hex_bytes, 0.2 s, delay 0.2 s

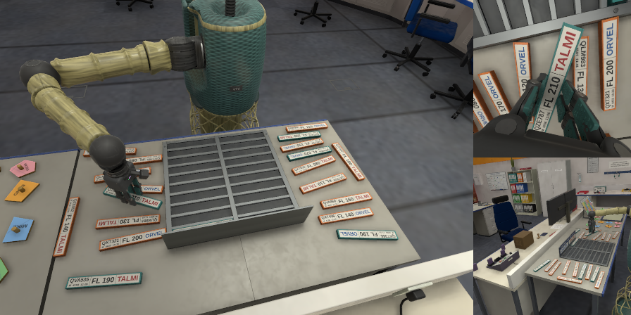R -321 744 437, 0 100 0, -26 0 -96, 29. Base. Camera 817, 4 77 64, 100 -5 0

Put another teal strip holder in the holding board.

9547577F77F881ABD1D32800800800
